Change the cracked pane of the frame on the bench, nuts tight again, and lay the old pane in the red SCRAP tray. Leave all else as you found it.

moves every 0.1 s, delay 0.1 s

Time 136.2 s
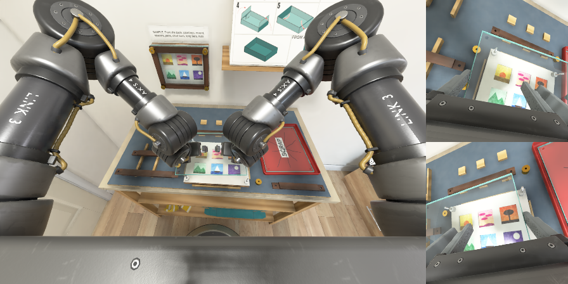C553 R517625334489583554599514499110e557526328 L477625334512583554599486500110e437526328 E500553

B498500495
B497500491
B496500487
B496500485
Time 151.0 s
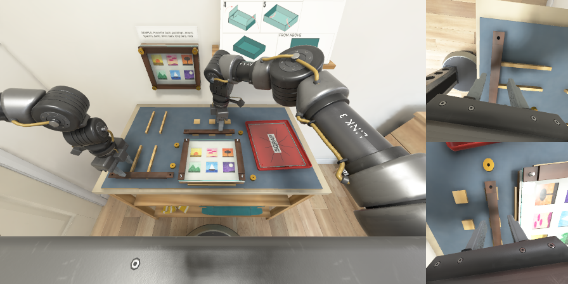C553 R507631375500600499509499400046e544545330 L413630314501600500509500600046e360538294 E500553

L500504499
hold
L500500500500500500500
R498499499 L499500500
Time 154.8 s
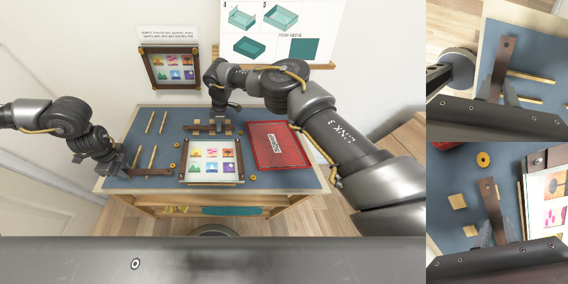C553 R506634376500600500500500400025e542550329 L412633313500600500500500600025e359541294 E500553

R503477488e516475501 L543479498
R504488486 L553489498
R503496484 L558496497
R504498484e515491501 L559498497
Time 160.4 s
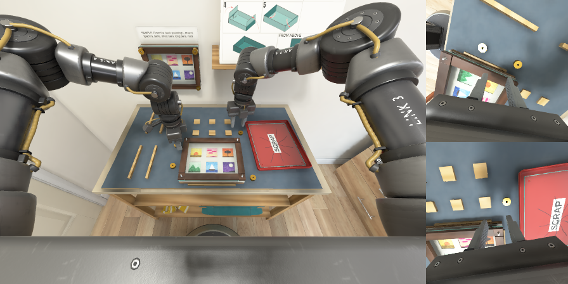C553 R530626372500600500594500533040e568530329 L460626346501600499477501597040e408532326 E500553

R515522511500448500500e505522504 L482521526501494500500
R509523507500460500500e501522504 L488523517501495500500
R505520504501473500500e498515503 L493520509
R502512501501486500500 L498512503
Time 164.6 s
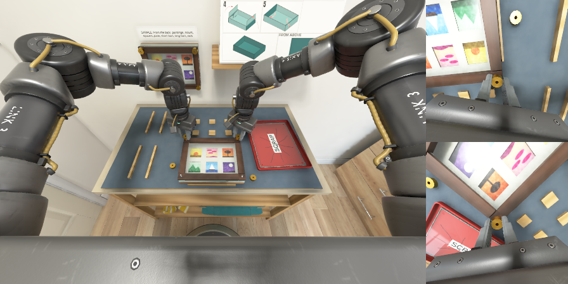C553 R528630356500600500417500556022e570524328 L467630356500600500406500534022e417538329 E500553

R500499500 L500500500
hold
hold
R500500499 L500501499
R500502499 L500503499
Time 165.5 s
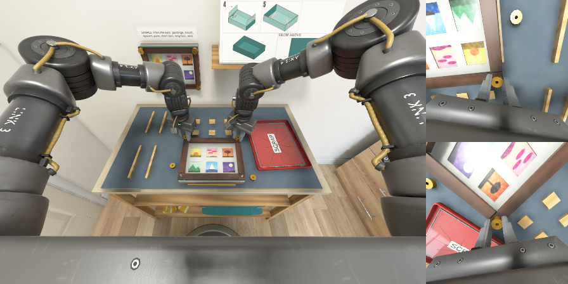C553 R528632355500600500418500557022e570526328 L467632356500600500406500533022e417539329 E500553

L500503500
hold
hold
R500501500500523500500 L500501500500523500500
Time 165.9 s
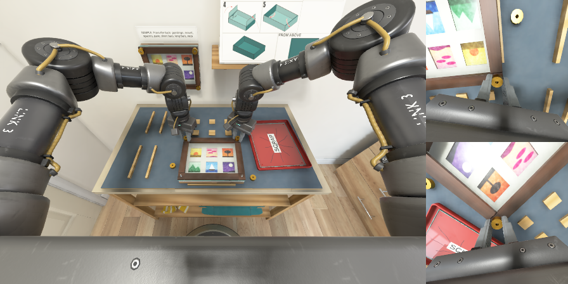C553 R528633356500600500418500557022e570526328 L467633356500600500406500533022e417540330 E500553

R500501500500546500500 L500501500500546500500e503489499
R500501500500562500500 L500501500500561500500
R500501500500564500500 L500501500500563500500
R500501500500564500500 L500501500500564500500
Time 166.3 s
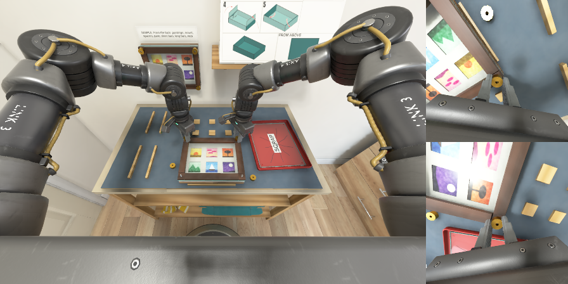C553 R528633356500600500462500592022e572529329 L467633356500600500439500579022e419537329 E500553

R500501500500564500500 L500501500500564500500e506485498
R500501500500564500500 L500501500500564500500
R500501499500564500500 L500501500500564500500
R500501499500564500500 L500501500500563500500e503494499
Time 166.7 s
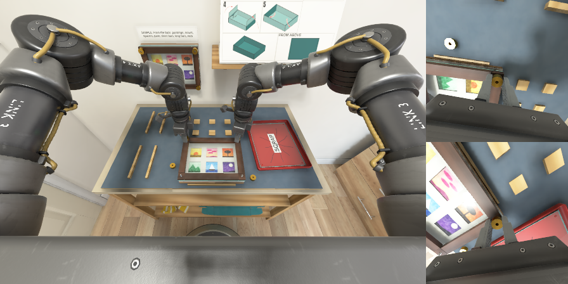C553 R528633356500600500552500585022e576536330 L467633356500600500529500596022e422531329 E500553

R500501499499564500500 L500501500500564500500
R500501499499564500500e504511501 L500501500500564500500e500500500
R500501499500564500500e502502500 L500501500500564500500
R500501499500564500500 L500501500500564500500e498504501
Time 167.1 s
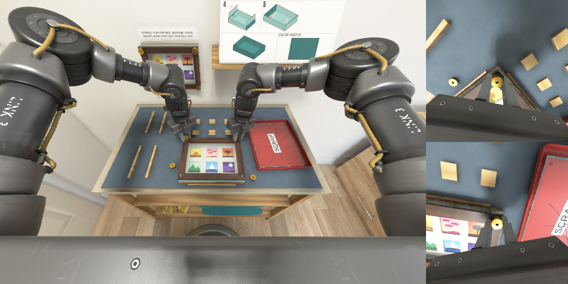C553 R528633356500600500596500528022e578540330 L467633356500600500585500552022e423529328 E500553

R500500498500564500500e499498500 L500501500500564500500
R500500499499564500500 L500501500500564500500e498504501
R499500499500563500500e499499500 L500501500500564500500
R499500499500564500500e500501500 L500501500500564500500e498502500
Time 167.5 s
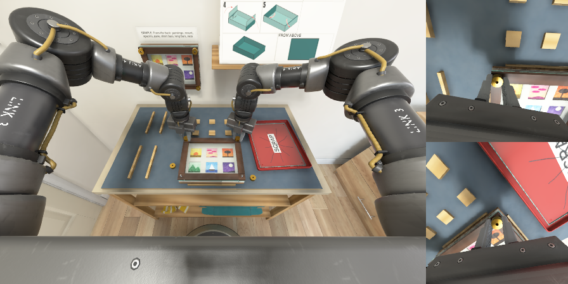C553 R528633356500600500579500438022e578540330 L467633356500600500592500461022e422530328 E500553

R498500499500563501500e499497500 L499501500500563500500e500500500
R498500499500563501500e500499500 L499501500500563500500e499504501
R498500499500563501500e500501500 L499501500500563500500e499504501
R498500499500564501500e500501500 L499501500500564500500
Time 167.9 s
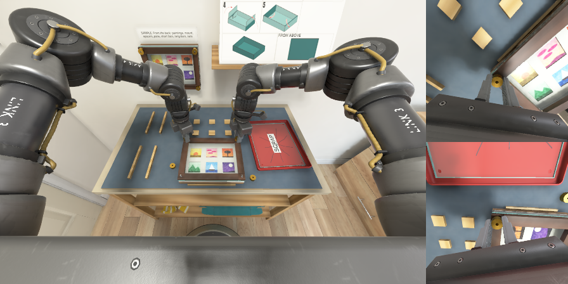C553 R528633356501600500508500400022e577540330 L467633356500600500534500406022e422530329 E500553

R498500500500564501500e501501500 L499500500500564500500e500501500
R498500500500564501500e499500500 L499500500500564500500
R498500500500564500500 L499500500500564500500e504498500
R499500500500564500500e500499500 L499500500500564500500
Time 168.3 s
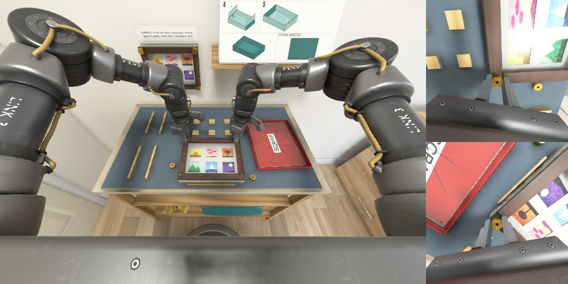C553 R528633356501600500431500427022e577540330 L467633356500600500452500412022e423529328 E500553

R499500501501560501500 L499500500500560500500
R499500501501541500500e501501500 L499500500500540500500
L499500500500519500500
R499500501500504500500
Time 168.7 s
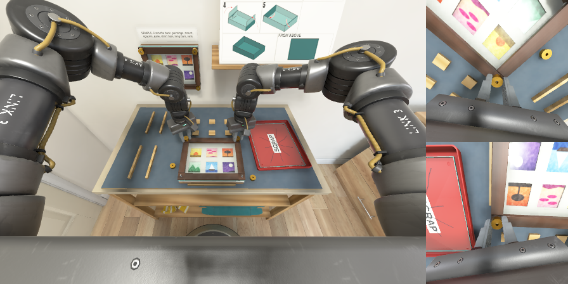C553 R528633356500600500403500476022e577541330 L467633356500600500413500451022e425526328 E500553

hold
R500500501 L500500500
R500500501500500500510 L500500500500500500510
hold
hold
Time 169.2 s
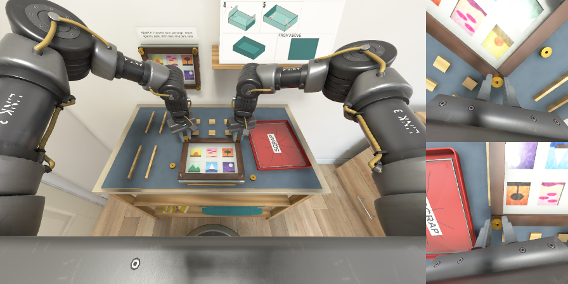C553 R528633356500600500403500477022e578541330 L467633356500600500412500452022e425526328 E500553

hold
hold
hold
R500500499500487500500 L500500500500487500500
R500500500500465500500e498490499 L500500500500465500500
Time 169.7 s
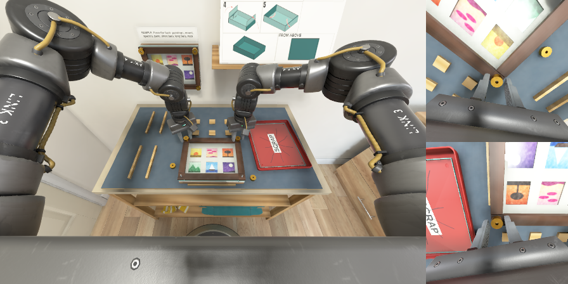C553 R528633356500600500403500477032e578541330 L467633356500600500412500452032e425526328 E500553

R500500500500446500500 L500500500500446500500
R500500500500438500500 L500500500500438500500
R500500499500436500500e494487499 L500500500500436501500
R500500500500436500500 L500500500500436500500
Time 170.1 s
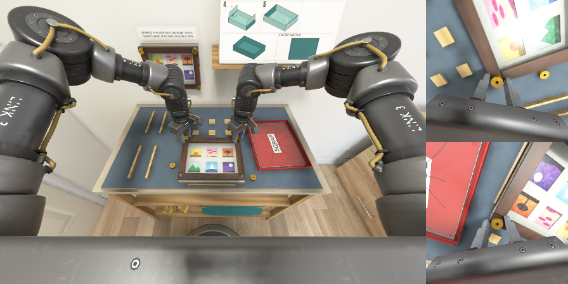C553 R528633356500600500432500427032e576537330 L467633356500600500453500412032e422530328 E500553

R500500500500436500500 L501500500500436500500
R500500500500436501500e492486498 L500500500500436500500
R500499500500436500500 L500500500500436500500
R500499500500437500500e496490498 L500500500500437500500
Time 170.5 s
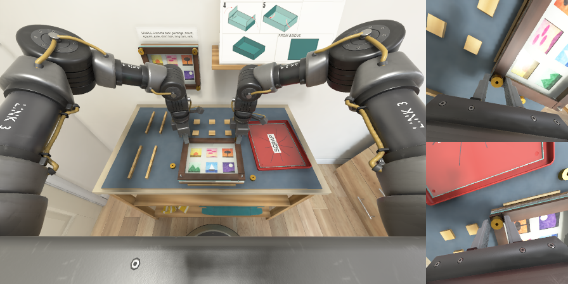C553 R528634356500600500509500400032e574533329 L467634356500600500535500406032e419536329 E500553

R500500499500437500500 L500500499500437500500e497511501
R500500500500437500500e501501500 L500500500500437501500
R500500500500437500500 L500500500500437500500e500501500
R500500500500437500500e503503500 L500500499500437500500
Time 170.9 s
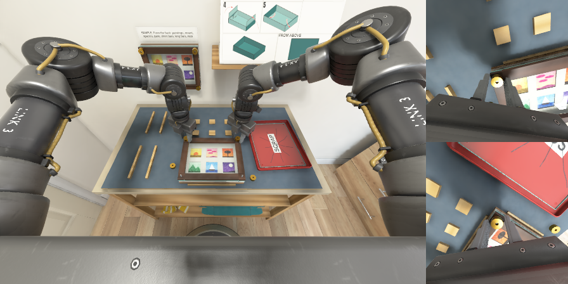C553 R528633356500600500580500440032e572529329 L467633356500600500593500463032e418540330 E500553

R500500500500436500500 L500499500500436500500e501498500
R500500500500436500500e503502500 L500500499500436500500e500501501
R500500500500436500500e502501500 L500499500500436500500e501499500
R500500500500437500500e503503500 L500500500500437500500e500500500
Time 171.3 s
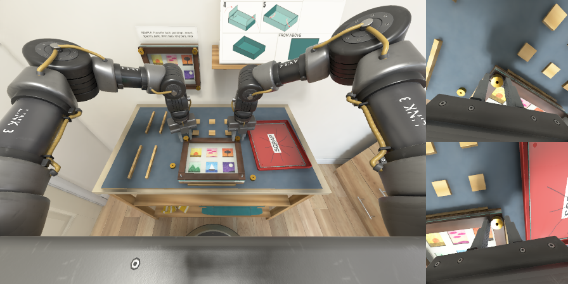C553 R528633356500600500596500529032e573530329 L467633356500600500585500553032e417540330 E500553

R500500500500436500500e500499500 L500499500500436500500e500499499
R500499499500437500500e500499500 L500499500500437500500e501498500
R500500499500436500500e500499500 L500500499500436500500
R500500500500437500500e500499500 L500500500500437500500e501500500
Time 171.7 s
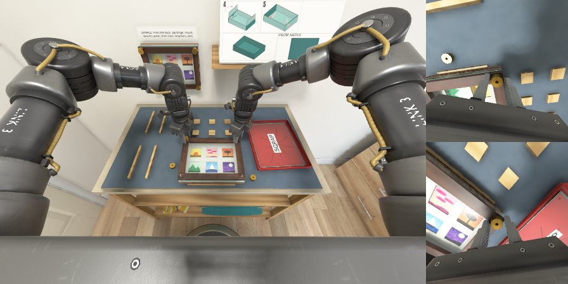C553 R528633356500600500551500586032e572529329 L467633356500600500527500596032e417540329 E500553

R500501500500437500500e501501500 L500500500500437500500
R500500500500437500500 L500499500500437500500e503497500
R500500500500436500500e501501500 L500500499500436500500e500500500
R500499500500436500500 L500500500500436500500
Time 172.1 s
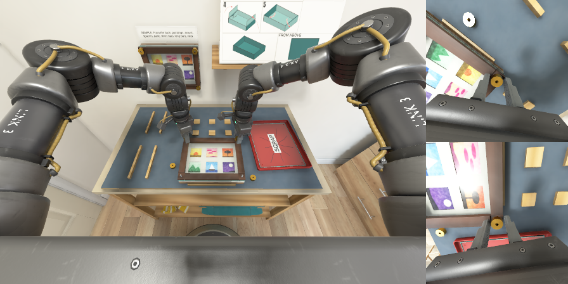C553 R528633356500600500461500592032e572529329 L467633356500600500439500579032e417540329 E500553

R500500500500449500500 L500500500500449500500e498502500
R500499500500471500500 L500500500500471500500
R500500500500490500500
hold
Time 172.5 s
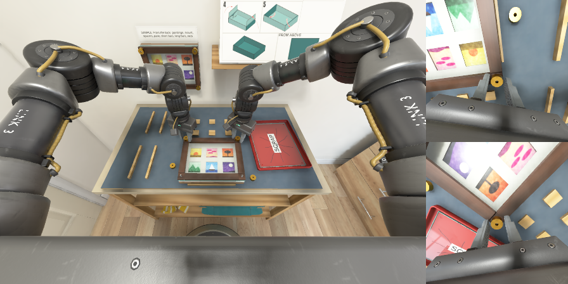C553 R528633356500600500418500557032e571527328 L467633356500600500406500533032e417541329 E500553

R501500500500500500468 L500500500500500500468
L500500500
hold
hold
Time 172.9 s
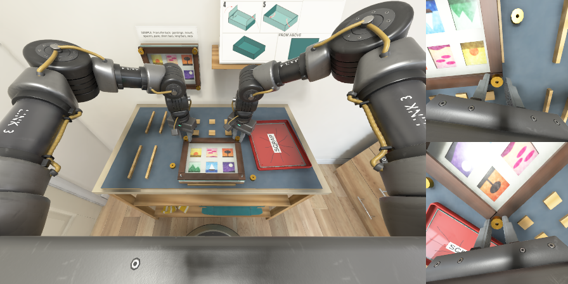C553 R528633356500600500417500556022e571527328 L467633356500600500406500533023e417541330 E500553

hold
hold
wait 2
R500500500500524500500 L500500500500523500500
R500500500500547500500 L500500500500547500500
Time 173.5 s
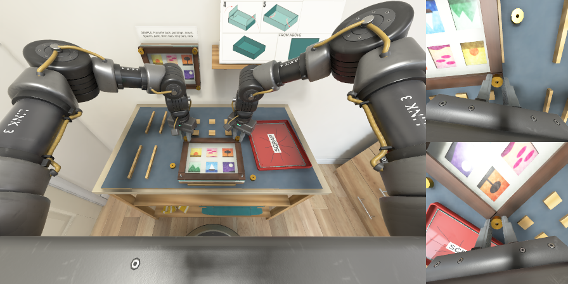C553 R528633356500600500422500563022e572528329 L467633356500600500408500540022e417540330 E500553

R500500500500562500500 L500500500500562500500e505487499
R500500500500563500500 L500500500500564500500
R500500500500563500500 L500500500500564500500
R499500500500564500500 L500500500500564500500e508487499
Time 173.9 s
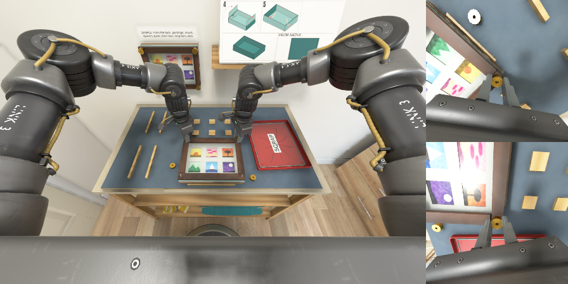C553 R528633356500600500492500600022e575533329 L467633356500600500467500594022e419536329 E500553

R499500500500564500500 L500500500500564500500
R499500500500563500500 L500500500500563500500
R499500500500563501500 L500500500500563500500e509486498
R500500500500564501500e504508500 L500500500500564500500e506491499
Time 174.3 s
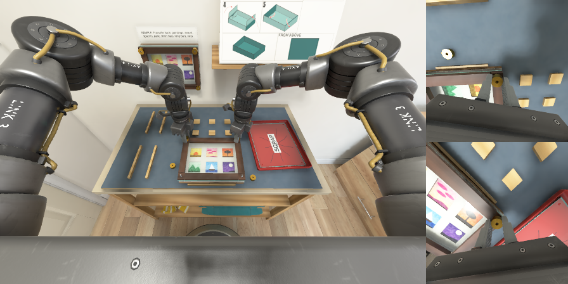C553 R528633356500600500569500572022e577539330 L467633356500600500548500588022e422531329 E500553

R500500500500564500500e501503500 L500500500500564500500e503497500
R500500500500564500500e501502500 L500500500500564500500e498501500
R500500500500564500500e501500500 L500500500500564500500
R500500500500564500500e500500500 L500500500500564500500e500500500
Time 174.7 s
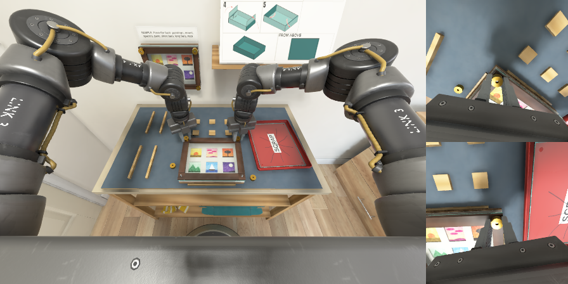C553 R528633356500600500600500497022e578540330 L467633356500600500597500523022e423529328 E500553

R500500500500563500500e498498500 L500500500500563500500
R500500500500563500500 L500500500500563500500e498502500
R500500500500563500500e500499500 L500500500500563500500e500500500
R500500500500564500500 L500500500500564500500e499504501
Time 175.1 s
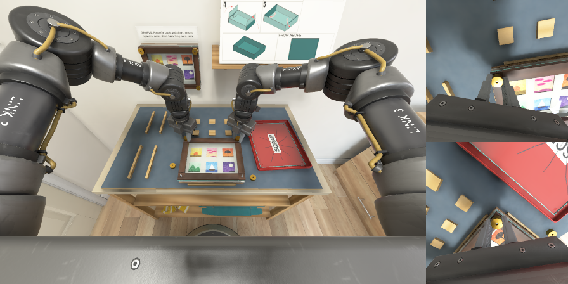C553 R528633356500600500565500424022e578541330 L467633356500600500582500443022e423529328 E500553

R500500500500564500500e499496500 L500500500500564500500e499502500
R500500500500564500500 L500500500500563500500e500501500
R500500500500564500500e500498500 L500500500500564500500e500500500
R500500500500564500500e501500500 L500500500500564500500e500499500
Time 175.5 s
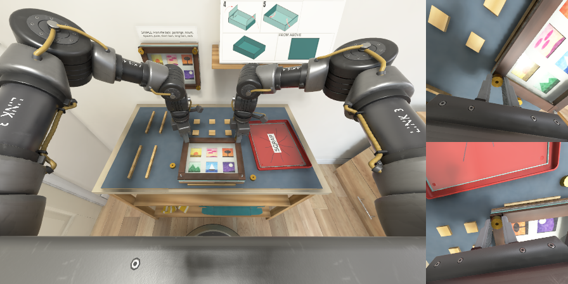C553 R528633356500600500497500400022e578540330 L467633356500600500524500403022e423530328 E500553

R500500500500564500500e499497500 L500500500500564500500e500500500
R500500500500564500500e500500500 L500500500500563500500e501499500
R500500500500564500500 L500500500500564500500
R500500500500559500500 L500500500500560500500
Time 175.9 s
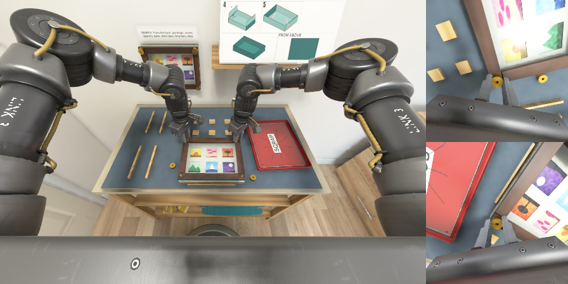C553 R528634356500600500417500444022e578541330 L467634356500600500435500424022e423529328 E500553

R500500500500540500500 L500500500500541500500
R500500500500518500500
R500500500500504500500 L500500500500504500500
hold
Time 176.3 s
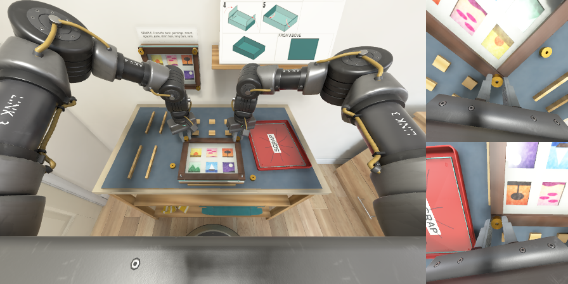C553 R528634356500600500403500476022e579544330 L467634356500600500412500452022e425527328 E500553

hold
R500500500500500500510 L500500500500500500510
hold
hold
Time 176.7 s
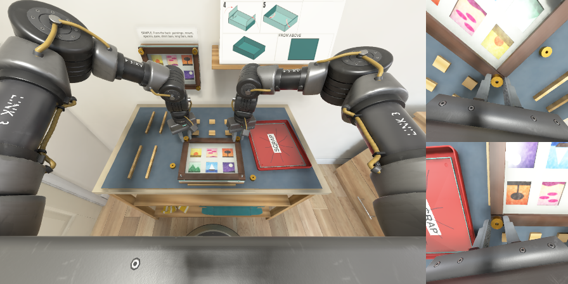C553 R528634356500600500403500476032e579544330 L467634356500600500412500452032e425527328 E500553

hold
R500499499500487500500e497495500 L500499500500487500500
R500499499500465500500 L500499500500465500500
R500499500500446500500 L500500500500446500500
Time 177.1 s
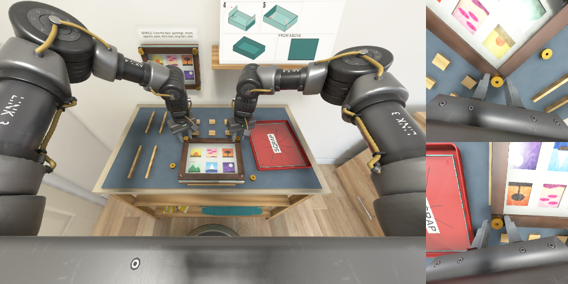C553 R528634356500600500406500467032e578544330 L467634356500600500417500444032e424528328 E500553

R500500500500438500500e494487499 L499501499500438500500
R500500500500436500500 L500500499500436500500
R500500500500437500500e495483498 L500500500500436500500
R500499500500437500500 L500500500500436500500
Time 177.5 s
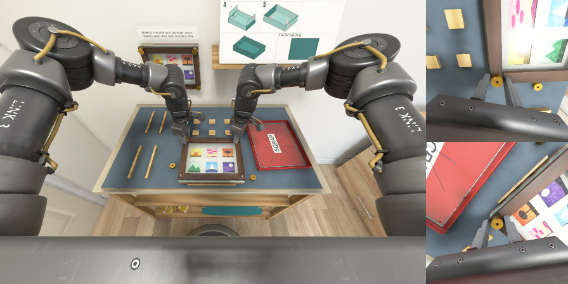C553 R528633356500600500467500405032e576537330 L467633356500600500493500400032e420534329 E500553

R500500500500436500500 L500500500500436500500
R500500500500436500500 L500500500500437500500
R500500499500436500500e492485498 L500500500500437500500e495510500
R500499500500437500500 L500500500500437500500
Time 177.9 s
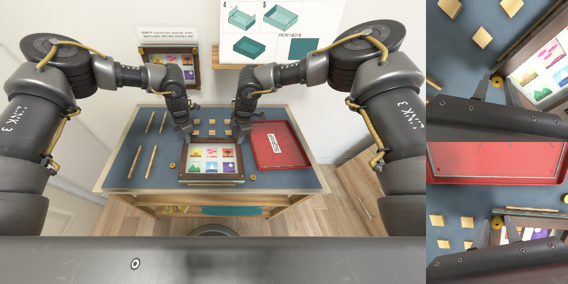C553 R528634356500600500549500413032e574532329 L467633356500600500569500428032e418539329 E500553

R500499500500436500500e496492499 L501499499500436501500e500503500
R500499499500437500500e500499500 L500500499500436501500e500502500
R500500500500436501500e502501500 L501500500500436500500e501500500
R500501500500437501500e500499500 L501500500500437500500e498501499
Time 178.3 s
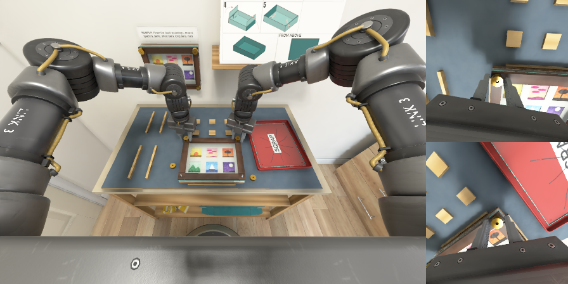C553 R528633356500600500597500477032e573530329 L467633356500600500600500504032e417540330 E500553

R500500500500436500500e500499500 L500499500500437500500e500499500
R500500499500437500500e501502500 L499499500500437500500e502498501
R500500499500436500500 L500500500500436500500
R500500500500437500500e501501500 L501500500500436500500e501499500
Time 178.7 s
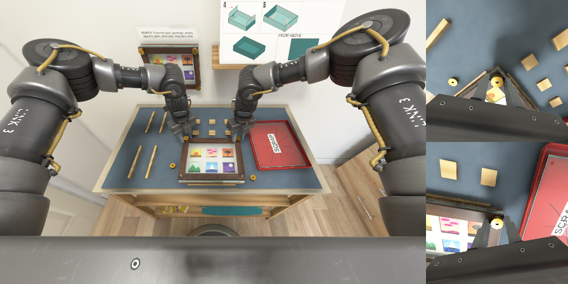C553 R528633356500600500588500548032e573530329 L467633356500600500572500569032e418540330 E500553

R500499500501436500500 L500500500500436500500
R500500500500437500500e502502500 L499500500500437501500e502497500
R500500500500437500500 L500500499500437500500e500501500
R500500500500436500500e502503501 L500500500500436500500e502496499
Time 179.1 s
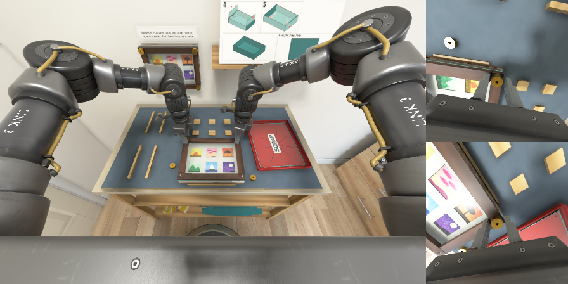C553 R528633356500600500523500597032e572529329 L467633356500600500497500600032e417541330 E500553

R500499500500436500500 L501500500500436500500e499500500
R500500500500437500500e502503501 L500500500500437500500e499500499
R500500500500436500500 L500500500500436500500e500500500
R500500500500449500500 L499499500500449500500
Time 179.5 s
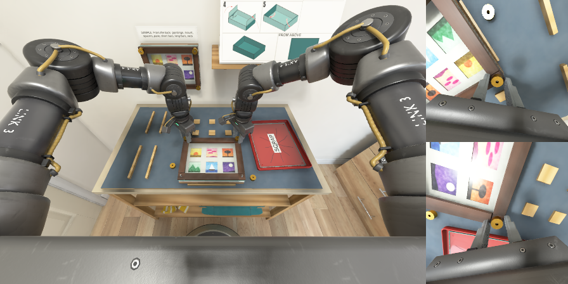C553 R528633356500600500434500575032e572529329 L467633356500600500417500556032e417540330 E500553

R500499500500471500500 L500499500500471500500
hold
hold
R501500500500501500468 L500500500500501500468
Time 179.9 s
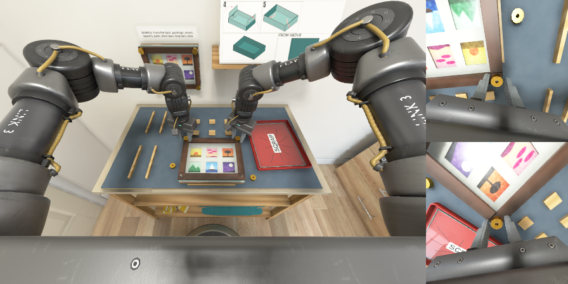C553 R528633356500600500417500556032e571528328 L467633356500600500406500533032e417541330 E500553

hold
R500500499
hold
hold
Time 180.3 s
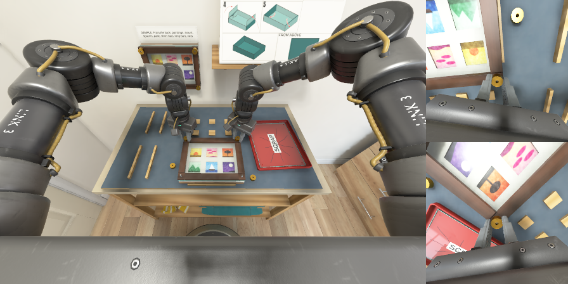C553 R528633356500600500418500557022e571528328 L467633356500600500406500533022e417541330 E500553

hold
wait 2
R500500499500523500500 L500500499500523500500
R500500499500546500500 L500500499500546500500e503489499
R499500499500562500500 L500500499500561500500
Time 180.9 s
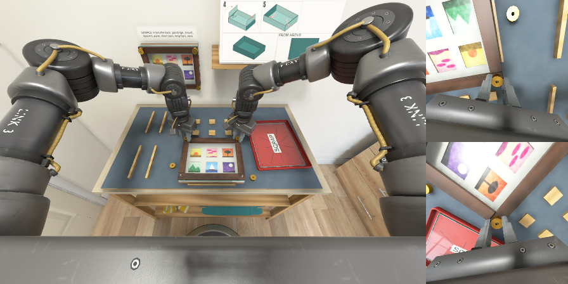C553 R528633356500600500435500576022e573529329 L467633356500600500418500557022e418539329 E500553

R499500499500564500500 L500500500500563500500
R499500500500564500500 L500500500500564500500e507486499
R499500500500563500500 L500500500500564500500
R499500500500564501500 L500500500500564500500
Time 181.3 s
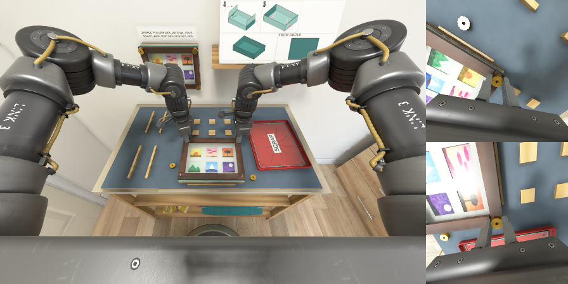C553 R528633356500600500513500599022e575535330 L467633356500600500487500599022e420534329 E500553

R499500500500564501500 L500500500500564500500
R499500500500564501500 L499500500500564500500
R499500500500564501500e503512501 L499500500500564500500
R499500500500564500500e502503500 L500500500500564500500e502498500
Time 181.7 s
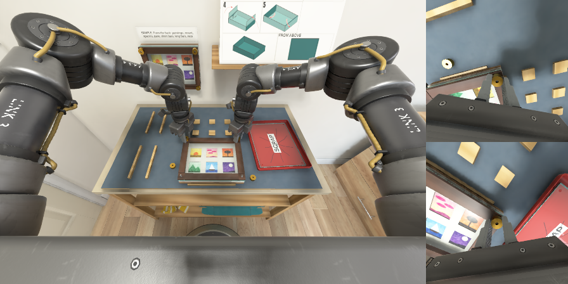C553 R528634356500600500583500556022e577540330 L467633356500600500565500576022e422530329 E500553

R500500500500564500500 L500500500500564500500
R500500500500564500500e501499500 L500500501500564500500e499503500
R500500500500564500500e499500500 L500500501500564500500
R500500500500564500500e498495500 L500500501500564500500e499502500
